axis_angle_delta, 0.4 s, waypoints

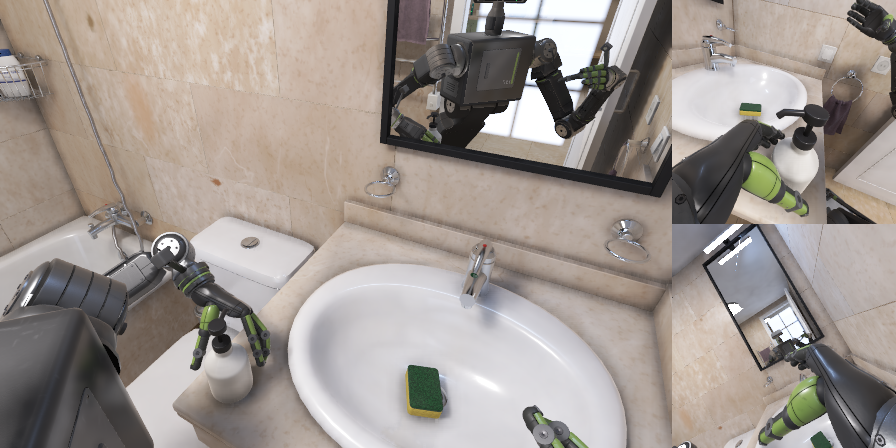R 382 -61 1173, -22 97 -13, 87 25 42, 96, tips 15 -12 123, 21 106 124, 4 106 125, -13 107 122, -28 104 102. L 179 304 923, -16 -72 -68, -98 21 0, 95, tips 15 8 124, 21 -102 126, 4 -101 126, -12 -101 121, -28 -101 104. Camera 243 -158 1492, 22 80 -56, 96 -28 -1

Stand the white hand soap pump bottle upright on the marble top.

right position: 0.0 0.1 0.0
left position: 1.8 6.2 4.6; rotation: -0.79 0.58 -0.18 0.1; thumb: 0.0 0.0 0.0; index: -0.1 0.1 0.0; middle: 0.0 0.0 0.0; ring: 0.0 0.0 0.0; little: 0.0 0.0 0.0
